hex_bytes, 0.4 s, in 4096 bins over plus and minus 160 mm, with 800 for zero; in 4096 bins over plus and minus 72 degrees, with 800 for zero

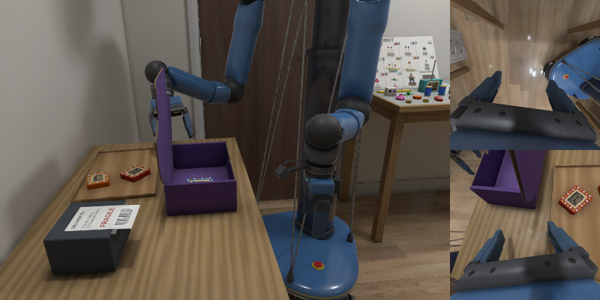R -162 340 943, 27 78 -56, -91 2 -42, 90. L 200 461 664, -3 100 -2, 3 3 100, 94. Base. Camera 1211, -1 38 92, 100 3 0

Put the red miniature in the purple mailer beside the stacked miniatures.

9EDCA089D8FF78368F0C2800800800800800800000800800800
